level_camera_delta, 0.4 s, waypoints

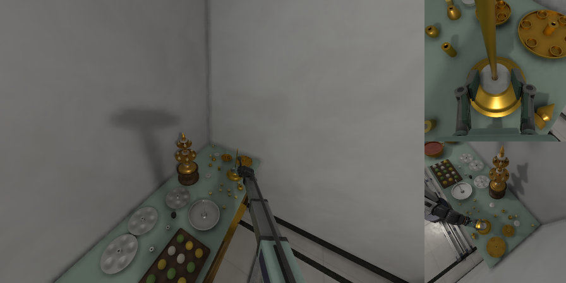R 192 838 841, -17 64 75, 97 0 22, 52. Base. Camera 909, 0 56 83, 100 0 0

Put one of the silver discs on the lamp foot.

R500510500500500500490
